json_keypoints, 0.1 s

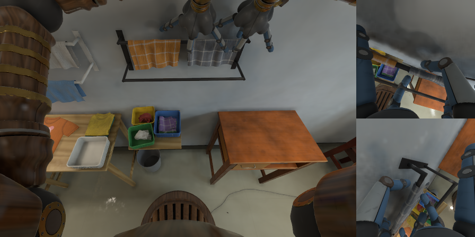R 745 -266 555, 50 1 -87, -82 33 -47, 44, tips 0 -32 179, 144 0 160, 0 32 179, -143 0 160. L 741 -71 554, 50 1 -86, 82 -33 47, 45, tips 0 32 179, 145 0 159, 0 -32 179, -146 0 158. Base. Head 0 55. Camera 110 -3 859, 58 0 -82, 0 -100 0
{"right": {"points": [684.8, -267.2, 658.8, 771.1, -276.4, 570.0, 718.6, -255.3, 539.9], "thumb": [0.0, -31.8, 179.2], "index": [143.7, 0.0, 159.6], "middle": [0.3, 31.8, 179.0], "ring": [-142.9, 0.0, 160.3]}, "left": {"points": [680.9, -71.2, 657.5, 767.8, -81.2, 569.2, 714.8, -59.9, 538.4], "thumb": [0.0, 32.2, 178.9], "index": [144.5, 0.0, 159.0], "middle": [-0.1, -32.2, 179.0], "ring": [-145.8, 0.0, 157.8]}, "base": [0.0, 0.0, 0.000], "head": [-0.002, 0.951]}

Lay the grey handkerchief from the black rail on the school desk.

{"right": {"points": [685.2, -267.2, 658.6, 768.8, -275.3, 568.2, 721.7, -256.3, 541.2], "thumb": [0.0, -25.8, 179.2], "index": [146.3, 0.0, 157.2], "middle": [0.3, 26.8, 179.0], "ring": [-145.9, 0.0, 157.4]}, "left": {"points": [681.2, -71.3, 657.3, 765.6, -80.2, 567.5, 717.5, -60.9, 539.7], "thumb": [0.0, 27.2, 178.9], "index": [146.7, 0.0, 157.5], "middle": [-0.1, -27.2, 179.0], "ring": [-146.0, 0.0, 157.9]}}
